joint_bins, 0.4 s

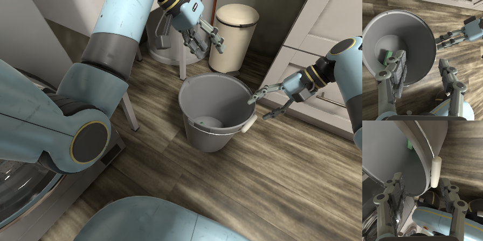R joints 47 -3 64 29 -96 20, 564 -91 295, -16 53 -84, -34 -82 -45, 58. L joints 34 -4 109 30 -98 -5, 572 95 454, 29 -55 -78, -33 -82 46, 55. Torso joints 44. Head 21 55. Camera 167 26 699, 53 21 -82, 36 -93 0

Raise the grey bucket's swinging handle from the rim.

135 130 90 142 157 106 138 128 128 128 128 128 128 134 128 128 128
